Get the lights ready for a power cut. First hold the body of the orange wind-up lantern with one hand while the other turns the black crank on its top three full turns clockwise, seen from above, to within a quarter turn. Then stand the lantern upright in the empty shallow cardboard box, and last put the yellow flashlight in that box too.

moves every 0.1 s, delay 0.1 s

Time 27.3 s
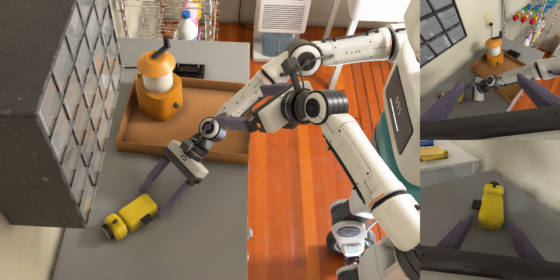C553 R458795419436557448435496576082e560722483 L518707434448564557574500568127e586671329

hold
R499501500500500500460
R500500500500500500490
R500501500500500500490
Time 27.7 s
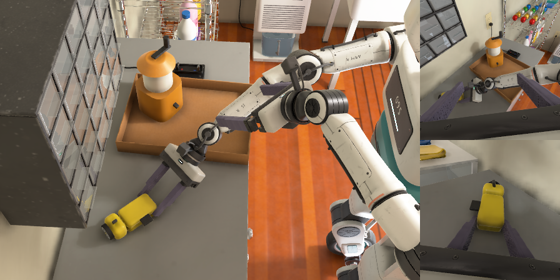C553 R457796418436557448435497576060e561724482 L518707434448564557574499568127e586671329

R500501500501500500490
hold
hold
hold
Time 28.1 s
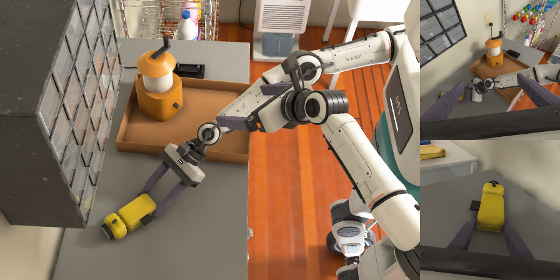C553 R457796418436557448435497576060e561724482 L518707434448564557574499568127e586671329

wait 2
R501497501
R503491503
R505480510500501500500
R508470518499503501500
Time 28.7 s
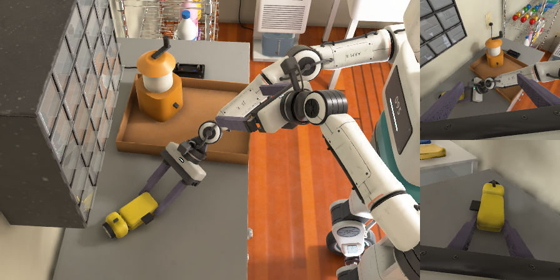C553 R459793420436558450436496577060e559717485 L518707434449564557574499568127e586671329

R512468527499504501500
R514471530499504500500
R511479524499504500500
R507487515
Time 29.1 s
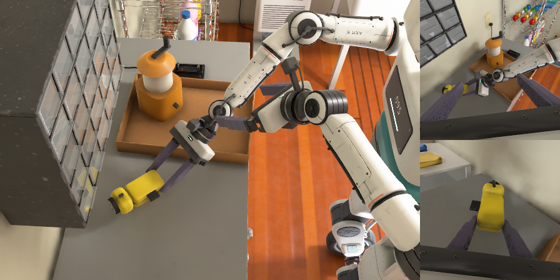C553 R464782432433558454441497581060e560700499 L518707434448564557574499568127e586671329

R503493507500501501500
hold
hold
R499499500499500501500
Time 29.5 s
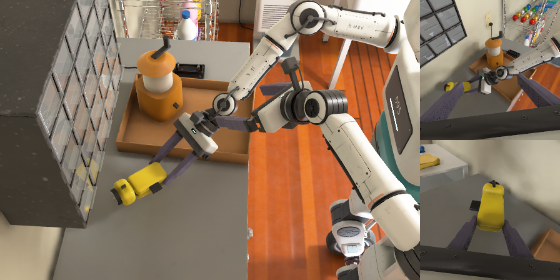C553 R465780434432558455442496582060e560698501 L518707434449564557574499568127e586671329

hold
hold
hold
hold
R504497507499502501500
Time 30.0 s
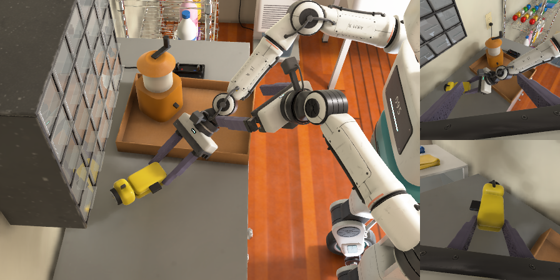C553 R464780434432558454442496582060e560698501 L518707434448564557574499568127e586671329

R509496516499504501500
R515493529499507501500
R520492539500510500500
R524493546500511500500e513485538
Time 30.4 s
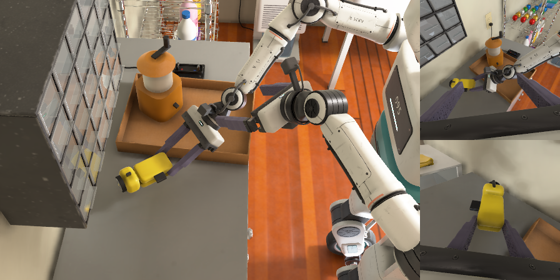C553 R470778446427557462452496587060e563692511 L518707434449564557574499568127e586671329

R526496548499512500500e515497547
R526498550499512500500e518509553
R526501550500512500500e520517552
R526503549500512500500e523524551
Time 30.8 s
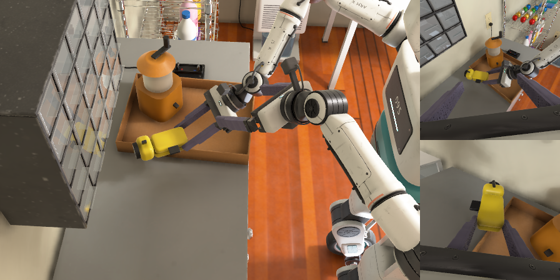C553 R482777468422557476469497595060e570694533 L518707434449564557574499568127e586671329

R525506546500512501500e524529546
R519516538500509501500e519533533
R513527526500506500500e512530520
R507533513
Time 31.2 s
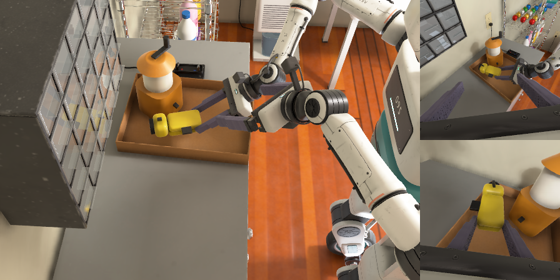C553 R490784484419558488482497598060e578706547 L518707434449564557574499568127e586671329

R502532503500501500524
R500523500
R500512500
hold
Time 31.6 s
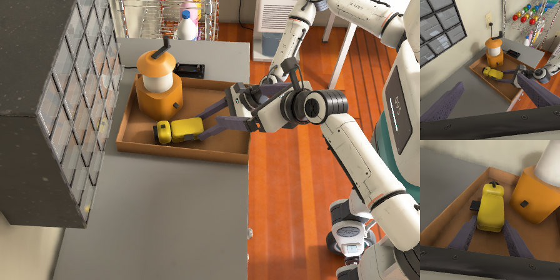C553 R490794485419558488483497599066e577713547 L518707434448564557574499568127e586671329

R501502500
hold
hold
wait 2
R504495501
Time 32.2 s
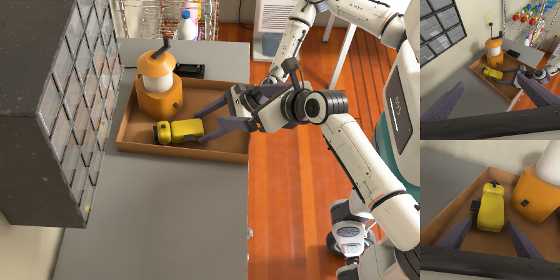C553 R490794485419558488483497599084e577714547 L518707434448564557574499568127e586671329

R509488501
R516478502
R522469503500501500500e518489518
R527461504500502500500e522487520
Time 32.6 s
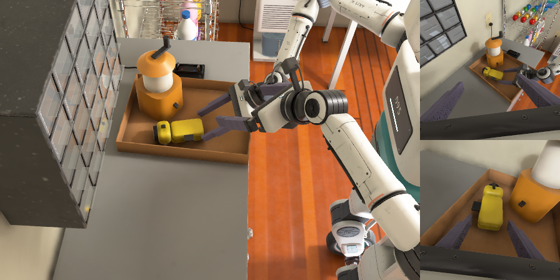C553 R496787486419558488483497599084e582709552 L518707434449564557574499568127e586671329

R528457503500503500540
R527459502500503500540
R524464502501504500540
R517474503501503500534
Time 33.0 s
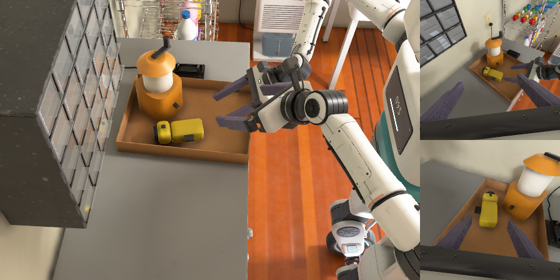C553 R508770487419557492488497599105e590702558 L518707434448564557574499568127e586671329

R510484501500502500500
R504492501
hold
R500500500
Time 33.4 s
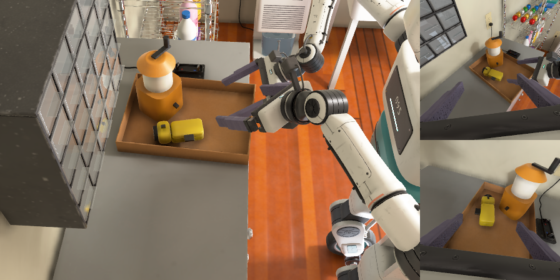C553 R512763488418557494490496599128e591700559 L518707434448564557574499568127e586671329

hold
hold
hold
hold
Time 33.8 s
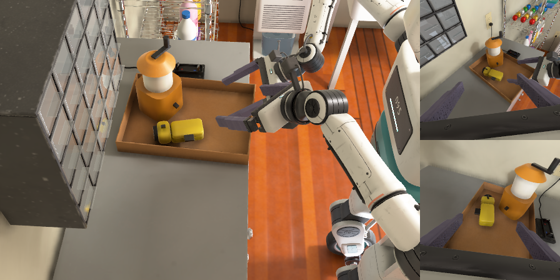C553 R512763488418557494490496599128e591700558 L518707434448564557574499568127e586671329

hold
hold
hold
hold
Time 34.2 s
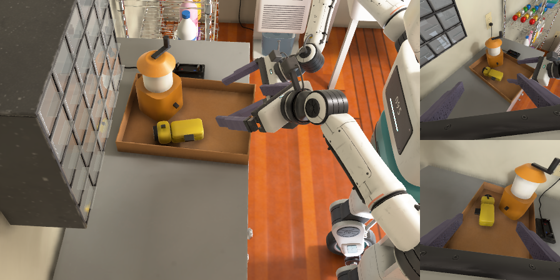C553 R512764488418557494490496599128e591700558 L518707434448564557574499568127e586671329

done
